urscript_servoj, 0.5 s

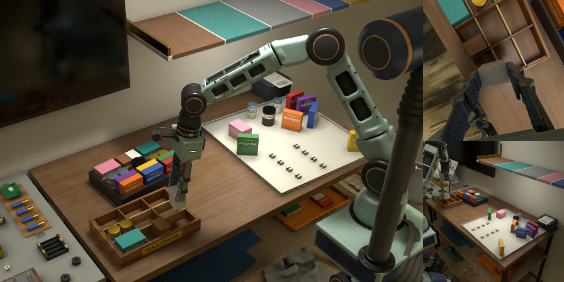R joints -15 33 37 95 -18 50 -21, 423 385 146, 4 16 -99, 98 -22 0, 47. Torso joints 252. Base. Camera -628 1072 1163, 66 -50 -56, -59 -81 3
servoj([-0.2593, 0.5737, 0.6390, 1.6643, -0.3196, 0.8723, -0.3674])
rq_move(168)
set_torso([0.252])
set_base([0.000, 0.000, 0.0000])

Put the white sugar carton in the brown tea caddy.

servoj([-0.4515, 0.7553, 0.6510, 1.4025, -0.3978, 0.9801, -0.4422])
rq_move(175)
